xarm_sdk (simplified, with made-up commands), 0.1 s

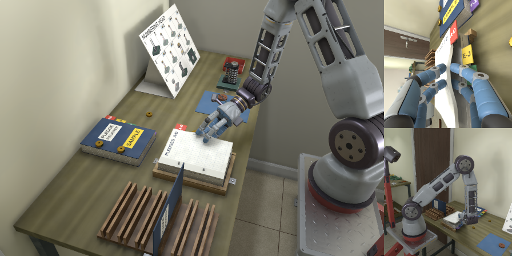R 680 -101 86, 55 69 -47, -3 -55 -84, 5, tips 18 -10 146, 18 11 147, -18 11 146, -18 -11 146. Base. Camera 548 630 747, 18 -74 -65, -96 -27 5
arm.set_servo_cartesian([679.8, -100.8, 85.9, -119.2, -16.5, -29.7])
arm.set_gripper_position(35)
arm.move_thumb(18.3, -9.7, 145.9)
arm.move_index(18.4, 11.4, 146.9)
arm.move_middle(-18.4, 10.8, 146.0)
arm.move_ring(-18.4, -10.7, 146.2)
base.move(0.0, 0.0, 0.0)

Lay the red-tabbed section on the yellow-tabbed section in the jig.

arm.set_servo_cartesian([680.0, -115.1, 89.0, -119.2, -16.6, -29.7])
arm.set_gripper_position(60)
arm.move_thumb(18.2, -12.8, 145.3)
arm.move_index(18.4, 13.4, 145.9)
arm.move_middle(-18.4, 13.9, 145.1)
arm.move_ring(-18.4, -12.6, 145.2)
base.move(0.0, -0.1, 0.0)
